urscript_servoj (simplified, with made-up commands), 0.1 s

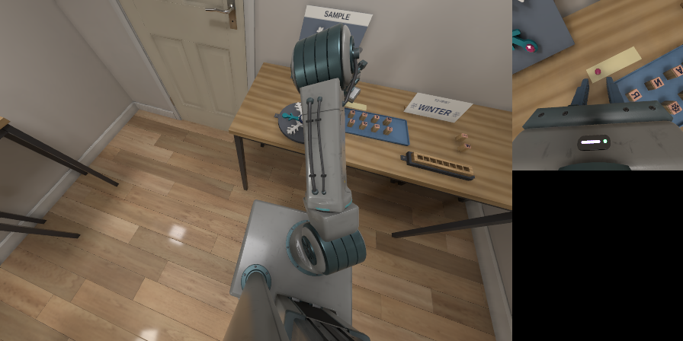R joints -31 45 -44 98 -137 -13 -7, 720 -62 859, 57 -29 -77, -45 -89 0, 32. Torso joints 416. Base. Head 14 63. Camera -15 166 1407, 44 11 -89, 25 -97 0
servoj([-0.5402, 0.7838, -0.7705, 1.7124, -2.3860, -0.2290, -0.1150])
rq_move(180)
set_torso([0.416])
set_base([0.000, 0.000, 0.0000])
set_head([0.2485, 1.0995])

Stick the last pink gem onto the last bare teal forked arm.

servoj([-0.5288, 0.7911, -0.7623, 1.7029, -2.3830, -0.2273, -0.1184])
set_base([0.000, 0.000, -0.0003])
